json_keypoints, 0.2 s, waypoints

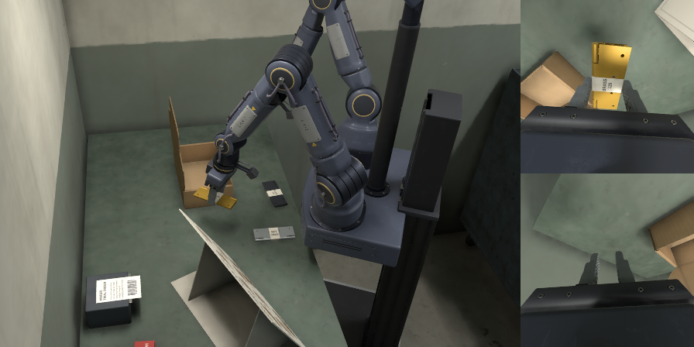R 441 -277 129, 53 -11 -84, 20 98 0, 26. L 420 164 141, 21 -3 -98, 17 99 1, 49. Base. Camera -34 1416 1307, 19 -75 -63, -96 -28 4
{"right": {"points": [376.8, -264.6, 230.0, 436.2, -299.9, 129.2, 445.4, -254.9, 129.3]}, "left": {"points": [395.5, 167.2, 258.7, 426.2, 197.6, 141.6, 414.8, 129.6, 141.2]}, "base": [0.0, 0.0, 0.000]}

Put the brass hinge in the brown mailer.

{"right": {"points": [377.2, -264.9, 229.7, 436.5, -300.1, 128.9, 445.8, -255.1, 129.1]}, "left": {"points": [416.7, 115.4, 256.9, 442.7, 145.1, 139.5, 440.7, 84.1, 139.5]}}
